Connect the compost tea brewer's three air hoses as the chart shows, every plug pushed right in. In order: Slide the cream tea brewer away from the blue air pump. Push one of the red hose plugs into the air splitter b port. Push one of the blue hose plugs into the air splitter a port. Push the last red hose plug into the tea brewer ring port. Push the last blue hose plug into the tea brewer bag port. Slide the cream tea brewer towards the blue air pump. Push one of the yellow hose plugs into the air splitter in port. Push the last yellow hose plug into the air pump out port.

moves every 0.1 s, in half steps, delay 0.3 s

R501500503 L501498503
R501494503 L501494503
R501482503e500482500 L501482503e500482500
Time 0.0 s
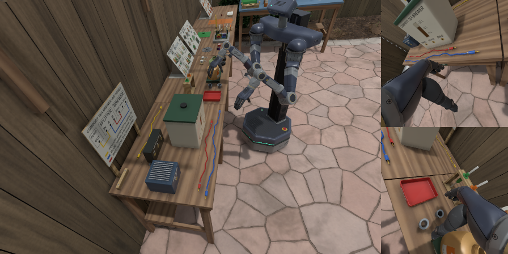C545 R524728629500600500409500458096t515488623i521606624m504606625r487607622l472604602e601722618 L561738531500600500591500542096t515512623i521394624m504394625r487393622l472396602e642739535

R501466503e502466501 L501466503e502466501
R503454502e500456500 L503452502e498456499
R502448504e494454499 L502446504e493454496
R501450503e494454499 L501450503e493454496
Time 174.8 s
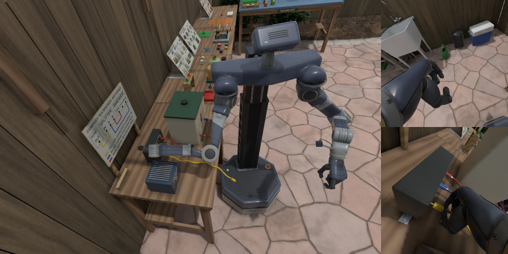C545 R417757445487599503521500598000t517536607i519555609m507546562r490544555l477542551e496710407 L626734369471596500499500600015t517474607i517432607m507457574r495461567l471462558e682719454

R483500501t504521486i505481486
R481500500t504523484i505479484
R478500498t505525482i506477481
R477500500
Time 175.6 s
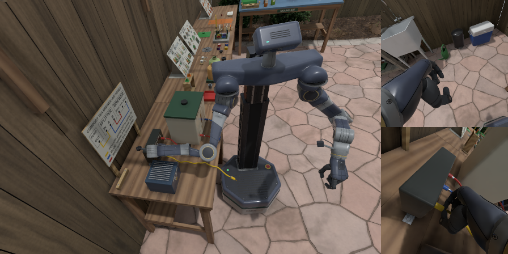C545 R415757444487599503522500598000t517537607i519555609m507545562r490544556l477542551e493709407 L627735369471596500499500600015t517474607i517432607m507457574r495461567l471462558e682719454

R475498503
hold
R474498501
R469498500
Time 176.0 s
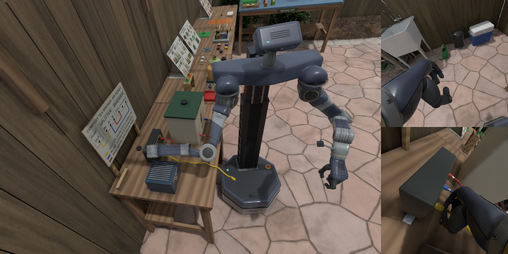C545 R415757444487599503522500598000t517537607i518555609m507545562r490544556l477542551e493709408 L627735369471596500499500600015t517474607i517432607m507457574r495461567l471462558e682719454

R467500501
hold
hold
R474498505
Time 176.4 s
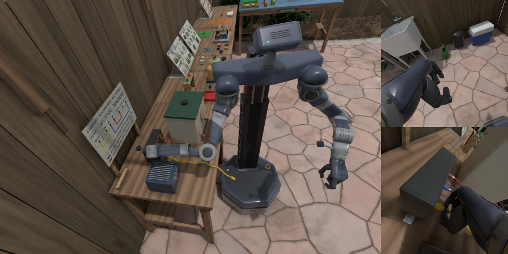C545 R415757444488599503522500598000t517537607i518556609m507545562r490544556l477542551e492709408 L627735369471596500499500600015t517474607i517432607m507457574r495461567l471462558e682719454

R482496506
R486496508
R489498507
R490498505
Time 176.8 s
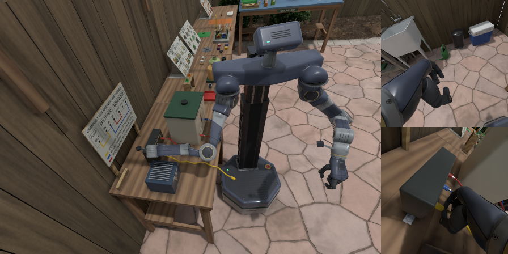C545 R415757444487599503522500598000t517537607i518556609m507545562r490544556l477542551e492709408 L627735369471596500499500600015t517474607i517432607m507457574r495461567l471462558e682719454

R490498505
hold
hold
hold
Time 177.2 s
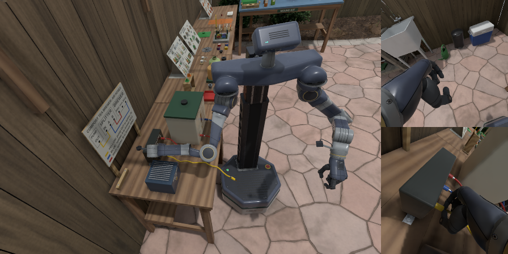C545 R415757445487599502521500598000t517537607i518556609m507545562r490544556l477542551e494710407 L626734369471596500499500600015t517474607i517432607m507457574r495461567l471462558e681719454

R488496504
R485494502
R480496502
R478496501
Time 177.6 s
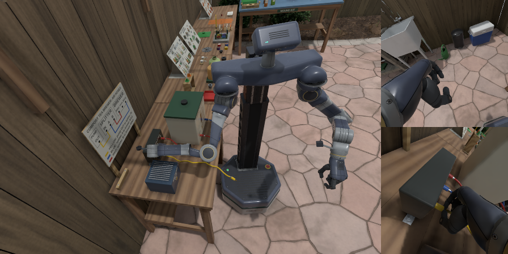C545 R415757445487599502521500598000t517537607i518556609m507545562r490544556l477542551e494710407 L626734369471596500499500600015t517474607i517432607m507457574r495461567l471462558e681719454

R477496500
R480500497
R478500498
R478500501
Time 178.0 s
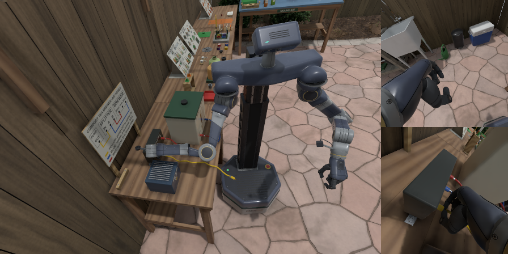C545 R414756444487599503521500598000t517538607i518556609m507545562r490544556l477542551e492709408 L626734369471596500499500600015t517474607i517432607m507457574r495461567l471462558e682719454

R477500503e492490498
R479500504
R479498504
R477498503
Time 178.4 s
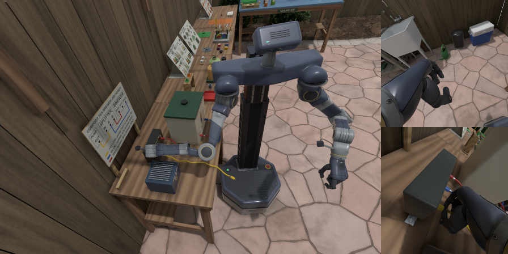C545 R414756444487599503522500598000t517538607i518556609m507545562r490544556l477542551e492709408 L627735369471596500499500600015t517474607i517432607m507457574r495461567l471462558e682719454

R476496502
R475496499
R471498498
R468500499
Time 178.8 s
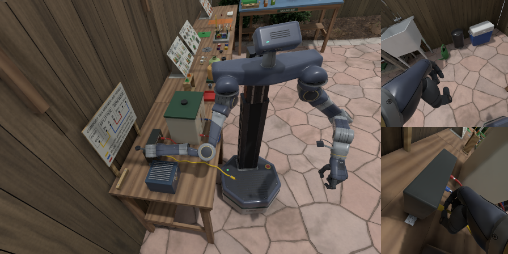C545 R414756444487599503521500598000t517538607i518556609m507545562r490544556l477542551e491708407 L627735369471596500499500600015t517474607i517432607m507457574r495461567l471462558e682719454

hold
hold
R477498503
R485498505
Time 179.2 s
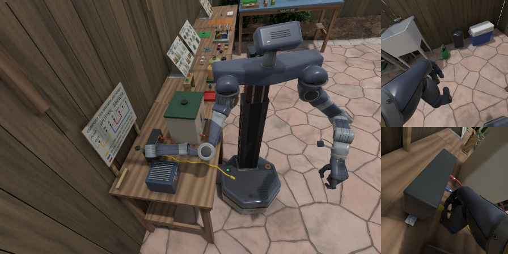C545 R414756444488599503522500598000t517538607i518556609m507545562r490544556l477542551e491708408 L627735369471596500499500600015t517474607i517432607m507457574r495461567l471462558e682719454

R490496505
R491496506
hold
hold
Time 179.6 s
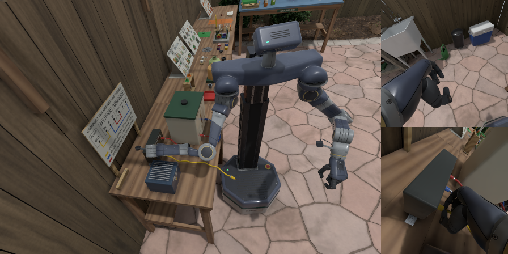C545 R414756445487599503521500598000t517538607i518556609m507545562r490544556l477542551e492708407 L626734369471596500499500600015t517474607i517432607m507457574r495461567l471462558e682719454

Rt504522484i505477483m500500501l501499500 L500494500500502500500t501495500i501504501r503499499l500499502
Rt503512491i503487490m500499504r500498503l501498502 L501488498500506500500
Rt501498499i500503497m500501507r500496505l501498505 L503480495500512500500i500505500
Rt501490501i499512499m500499510r500498508 L508474491500516500500t500498500i500503500
